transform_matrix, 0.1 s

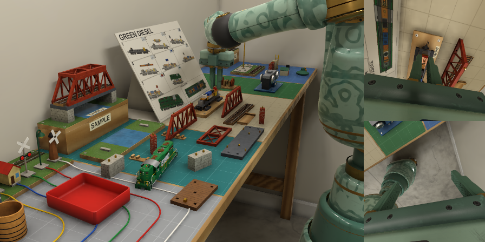R 296 -416 292, 0 0 -100, 0 -100 0, 110. L 541 2 64, 0 -1 -100, -97 -25 0, 12. Base. Camera -235 1107 421, 61 -72 -34, -76 -65 0
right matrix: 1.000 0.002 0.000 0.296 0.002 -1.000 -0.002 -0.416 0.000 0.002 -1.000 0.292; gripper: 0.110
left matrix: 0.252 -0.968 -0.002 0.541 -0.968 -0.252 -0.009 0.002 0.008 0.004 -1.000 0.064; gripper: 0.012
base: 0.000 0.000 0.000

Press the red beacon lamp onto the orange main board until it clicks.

right matrix: 1.000 0.002 0.001 0.296 0.002 -1.000 -0.002 -0.416 0.001 0.002 -1.000 0.292
left matrix: 0.251 -0.968 -0.001 0.541 -0.968 -0.251 -0.009 0.002 0.008 0.003 -1.000 0.061; gripper: 0.000
